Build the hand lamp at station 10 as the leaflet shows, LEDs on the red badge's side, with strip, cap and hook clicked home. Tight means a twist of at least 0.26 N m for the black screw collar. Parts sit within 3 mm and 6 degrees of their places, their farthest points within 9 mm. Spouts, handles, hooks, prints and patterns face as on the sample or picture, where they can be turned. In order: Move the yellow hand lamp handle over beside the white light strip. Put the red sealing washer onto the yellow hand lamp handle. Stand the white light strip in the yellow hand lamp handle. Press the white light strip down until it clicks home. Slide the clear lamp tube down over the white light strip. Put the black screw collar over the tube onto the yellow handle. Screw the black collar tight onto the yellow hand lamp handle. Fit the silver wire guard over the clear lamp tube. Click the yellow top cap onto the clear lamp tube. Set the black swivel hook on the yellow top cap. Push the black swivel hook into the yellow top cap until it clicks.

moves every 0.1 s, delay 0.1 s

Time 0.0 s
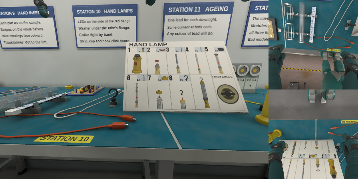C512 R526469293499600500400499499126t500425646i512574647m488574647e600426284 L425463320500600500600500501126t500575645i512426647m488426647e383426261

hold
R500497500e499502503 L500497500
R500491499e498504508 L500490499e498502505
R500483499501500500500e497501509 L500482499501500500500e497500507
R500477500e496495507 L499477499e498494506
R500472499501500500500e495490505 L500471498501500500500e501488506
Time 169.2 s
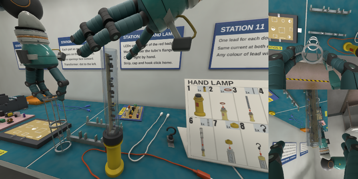C511 R490490306423550539455500411126t500424645i512574647m488574647e608474274 L438519322503599514598500480040t500528645i512471646m488471646e385454259

L500472500
L500470500e503485497
L500476500e502488497
L500484500
L500492500
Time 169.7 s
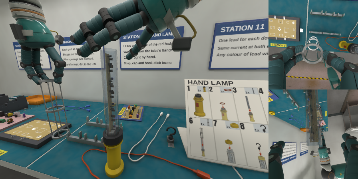C511 R490490306423550539455500411126t500424645i512574647m488574647e608474274 L438507322503599513598500480040t500528645i512471646m488471646e386449258

hold
hold
hold
L501499500
L502498500
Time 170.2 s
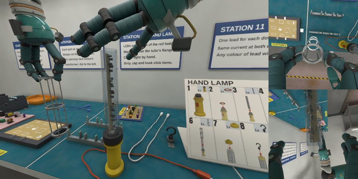C511 R490490306423550539455500411126t500424645i512574647m488574647e608474274 L438504322502599513598500480040t500528645i512471646m488471646e386448258

L503494500
L505489499500499500500
L508481497
L512474496500498500500
L516467495500498500500
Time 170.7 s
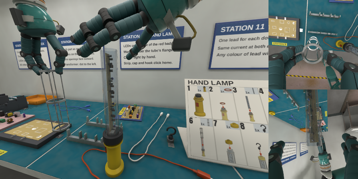C511 R490490306423550539455500411126t500424645i512574647m488574647e608474274 L441498321502599513598500481040t500528645i512471646m488471646e387446258

L519461495500498500500
L520456494500497500500
L522453494499497501500e520477504
L522452493499497501500
L522452493500497500500
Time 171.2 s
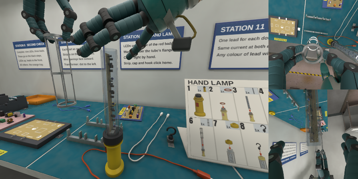C511 R490490306423550539455500411126t500424645i512574647m488574647e608474274 L451475318501599513599501486040t500528645i512471646m488471646e395437261

L522453494500497500500
L523453494499497500500e528477502
L524455493499497500500e531470496
L526456492500498501500e534465490
L528461491500498501500e535470491
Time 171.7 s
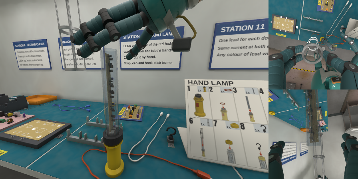C511 R489489307422550537457500410126t500424645i512574647m488574647e608473278 L463449315500599512600501494040t500528645i512471646m488471646e410423262

L531468491500498500500e535475493
L532476490e531481494
L532485490500499500500e528489498
L529494492e523494501
L524499493e517497500
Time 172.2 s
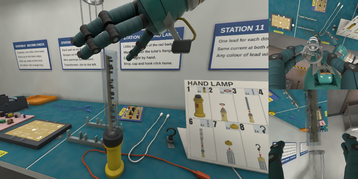C512 R489492308423550539454500411126t500424645i512574647m488574647e607476275 L480438311499599512600501494040t500528645i512471646m488471646e427413261

L516501495e510497499
L510502496e505500501
L505501498e502500500
L502500499
hold
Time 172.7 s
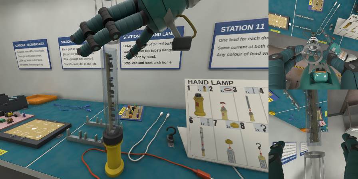C511 R490489306423550539455500411126t500424645i512574647m488574647e608474274 L488436307499599512600501495040t500528645i512471646m488471646e434410259

hold
L500500500
hold
hold
hold
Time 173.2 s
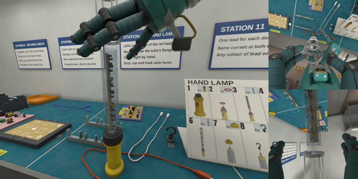C511 R490490306423550539455500411126t500424645i512574647m488574647e608474274 L488437307499599512600501495040t500528645i512471646m488471646e434410259

L500501500
L500502500
L500503500
L499503500
L499504500500499500500
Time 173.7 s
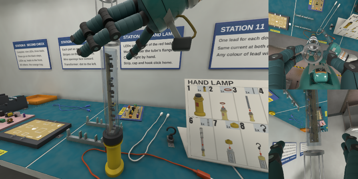C511 R490490306423550538455500411126t500424645i512574647m488574647e608474274 L488438306499599512600501495040t500528645i512471646m488471646e433410259

L499503500
L499503499
hold
L500501500
hold
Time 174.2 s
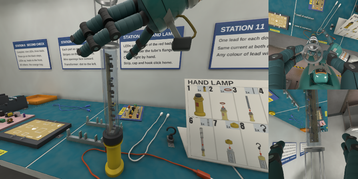C511 R490490306423550538455500411126t500424645i512574647m488574647e608474274 L487439306499599512600501496040t500528645i512471646m488471646e432411259

hold
hold
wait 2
L500501500
L500502500
L500503500
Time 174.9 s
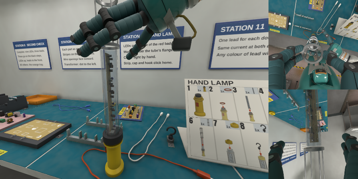C511 R490490306423550539455500411126t500424645i512574647m488574647e608474274 L487440306499599512600501496040t500528645i512471646m488471646e432411259

L500503500
L500503500
L500503500
hold
L500501500
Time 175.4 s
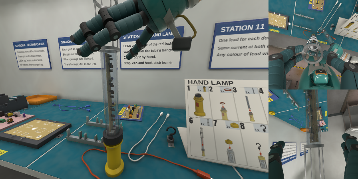C511 R490490306423550539455500411126t500424645i512574647m488574647e608474274 L487441306499599512600501496040t500528645i512471646m488471646e431411259

hold
hold
hold
L500507500
L500515500
L500524500
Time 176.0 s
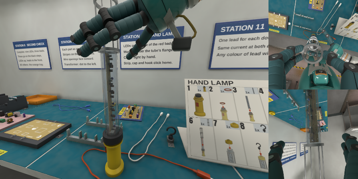C511 R490490306423550539455500411126t500424645i512574647m488574647e608474274 L488443306499599512600501496040t500528645i512471646m488471646e430412260

L500529500
L500532500
L500530499
L500524500
L500516500
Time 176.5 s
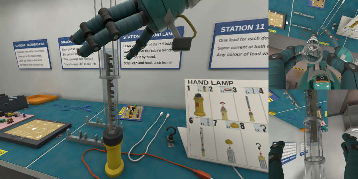C511 R490490306423550538455500411126t500424645i512574647m488574647e608474274 L487458306499599512600501496040t500528645i512471646m488471646e424416262

L500508500
hold
hold
hold
L501501500
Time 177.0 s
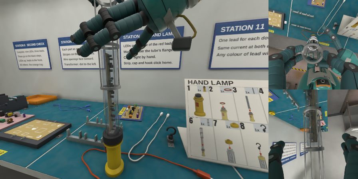C511 R490490306423550539455500411126t500424645i512574647m488574647e608474274 L487463306499599512600501496040t500528645i512471646m488471646e423418263

L501503500500500501500
L501504500e502499500
L501503500e502498499
L500503499
L500502499
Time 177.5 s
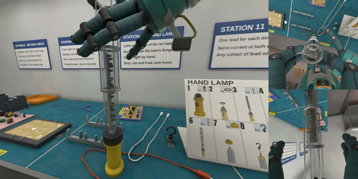C511 R490490306423550539455500411126t500424645i512574647m488574647e608474274 L488464306498599512600502496040t500528645i512471646m488471646e424417263

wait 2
L500500500
L500500500
R501500499 L500501500
R505499498 L500507500
R509498495 L500514500
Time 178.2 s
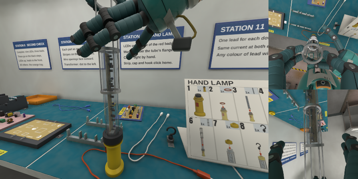C511 R490490306423550539455500411126t500424645i512574647m488574647e608474274 L488465306498599512600502496040t500528645i512471646m488471646e424418263

R516497492 L500523500t500476492i500522493m500521493
R521496489 L500529500
R523496488 L500531500
R522496489 L500530500
R517496492 L500525500e498505503
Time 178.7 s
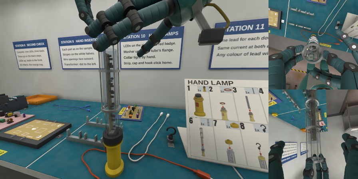C511 R499488301423550539455500411126t500424645i512574647m488574647e617471267 L488478306498599512600502496040t500529645i512472646m488471646e421422266

R510498494 L500517500
R505499497 L500508499
R501500499500500500500
R500500500
hold
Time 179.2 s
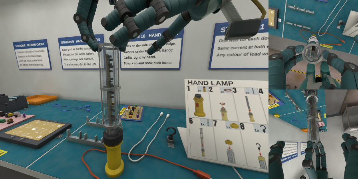C511 R504487299423550539455500411126t500424645i512574647m488574647e622469261 L488486306498599512600502496040t500529645i512472646m488471646e421424267

hold
L500501501
L500504501
L500505500
L500504500
L500503500
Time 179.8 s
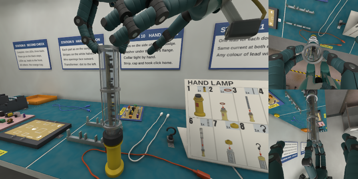C511 R504487299423550539455500411126t500424645i512574647m488574647e622469261 L488487306499599512600502496040t500529645i512472646m488471646e421425268

L500504500
hold
hold
L499501500
L499498500
L500496500
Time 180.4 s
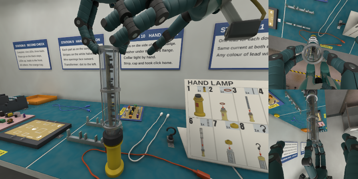C511 R504487299423550539455500411126t500424645i512574647m488574647e622470261 L488488307499599512600502496040t500529645i512472646m488472646e420425268

R500499500 L500495500
L500496499
hold
hold
hold
L499502500
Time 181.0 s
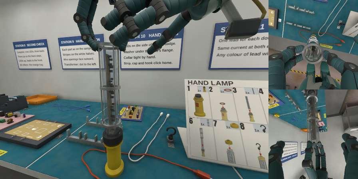C511 R504487299423550539455500411126t500424645i512574647m488574647e622469261 L488486306499599512600502496040t500529645i512472646m488472646e421424268

L499504499501500499500
L499505499
L500504499500500500500
L500503500
L500503500
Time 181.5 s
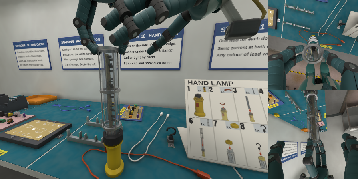C511 R504487299423550539455500411126t500424645i512574647m488574647e622469261 L488488306499599513600501496040t500529645i512472646m488472646e420425268

hold
hold
hold
L500504500
L500509500
L500510500
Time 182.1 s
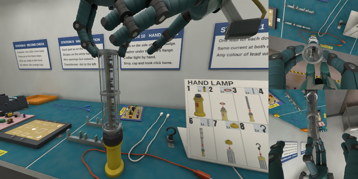C511 R504487299423550539455500411126t500424645i512574647m488574647e622469261 L487490306499599512600501496040t500529645i512472646m488472646e419425268

L500508500
L500506500
L500504500
L500502500
hold
hold
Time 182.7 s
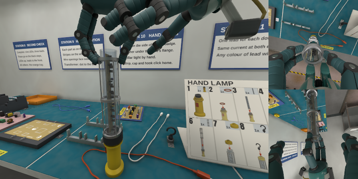C512 R504488301423550540454500411126t500424645i512574647m488574647e621471262 L487495308500599513600501495040t500529645i512472646m488472646e418428272

Lt500487497i500511498m500510498
Lt500501500i500501500m500501500
Lt500501500i500499500m500499500
Lt500502500i500497500m500497500
Lt500503500i500496500m500496500
Lt500508500i500492500m500492500
L501496500t500511500i500489500m500490500
L501491500i500491500
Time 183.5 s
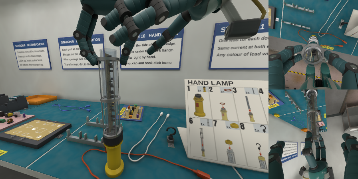C511 R504487299423550539455500411126t500424645i512574647m488574647e622469261 L487494306499599512600501496050t500534645i512467646m488467646e419427269

L500485500
L499481500
L500476500
L500474500
L500479500e504490494
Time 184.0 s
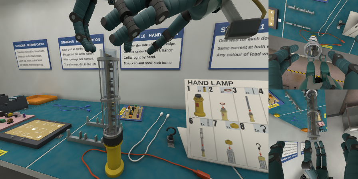C511 R504487299423550539455500411126t500424645i512574647m488574647e622469261 L487485306499599512600501496067t500543645i512459646m488459646e420424267

L500486500
L500493500
hold
hold
hold
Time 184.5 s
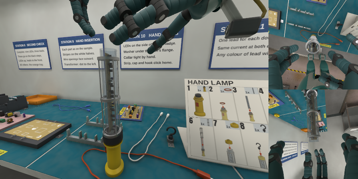C511 R504487299423550539455500411126t500424645i512574647m488574647e622469261 L487478306499599513600501496067t500543645i512458646m488459646e421421265

L494497501500495499500t500497500i500502500m500502500
L486493501500490499500t500492500i500506500m500506500
L475487502500484498500t500496500i500503500m500503500
L468483503500478498500t500501500i500500501m500499500
L463481503501474497500t500503500i500498500
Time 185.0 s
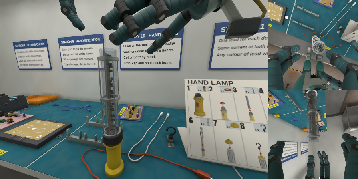C511 R504487299423550539455500411126t500424645i512574647m488574647e622469261 L480474307499599512599499515059t500538645i512462646m488463646e416420263

L461481503501472497500m500498501
L459484503500472497500
L460489503500472497500e480499483
L460495504500471497500e480499482
L460500504501472497500
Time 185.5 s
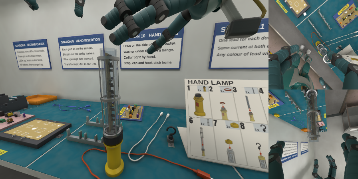C511 R504487299423550539455500411126t500424645i512574647m488574647e622469261 L458465308499599513578493563063t500541645i512460646m488460647e404419253

L460506503501472497500
L460512503500472497500
L460516504501472497500
L460519504501472497500
L459520503501472497500
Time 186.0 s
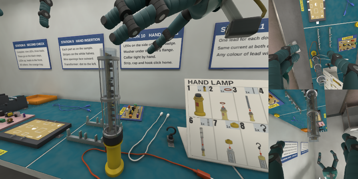C511 R504487299423550539455500411126t500424645i512574647m488574647e622469261 L436471310498599514534487593063t500541645i512460646m488460647e392423245

L460520503501473497500e483510486
L460520503501472497500
L460520503501472497500
L460521504500472497500
L460520504501472497500
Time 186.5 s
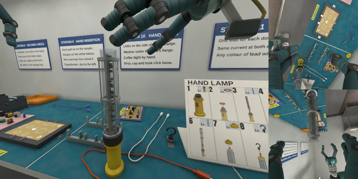C511 R504487299423550539455500411126t500424645i512574647m488574647e622469261 L414482312497599514481486597063t500541645i512460646m488460647e382430238

L461522503501472497500
L463524502501472497500
L466526503501472497500
L468528503501472497500e494508494
L469532502501472497500e495507496
